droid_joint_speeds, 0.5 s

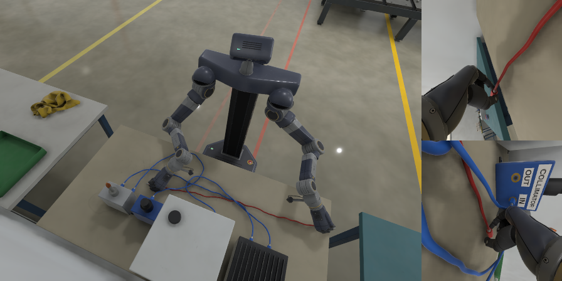R joints 30 50 -64 85 -8 -85 7, 620 -265 12, 14 -73 -67, 98 18 1, 13, tips 14 27 124, 15 66 125, 7 43 74, -10 40 66, -22 39 59. L joints 74 61 -73 85 9 -73 1, 500 599 36, -17 72 -67, -97 -23 0, 5, tips 15 -32 124, 16 -59 126, 7 -45 63, -11 -43 56, -22 -42 51. Torso joints 464. Base. Camera 945 148 1058, -55 -19 -81, -37 93 4

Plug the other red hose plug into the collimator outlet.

[0.02, 0.03, -0.04, 0.01, 0.03, -0.01, 0.03, 0.99, 0.000, 0.007, 0.000, 0.002, -0.008, 0.000, 0.000, 0.000, 0.000, 0.000, 0.000, 0.000, 0.000, 0.000, 0.000, 0.00, 0.00, 0.00, 0.00, 0.00, 0.00, 0.00, 1.00, 0.000, 0.000, 0.000, 0.000, 0.000, 0.000, 0.000, 0.000, 0.000, 0.000, 0.000, 0.000, 0.000, 0.000, 0.000, 0.001, 0.000, 0.000, 0.000]
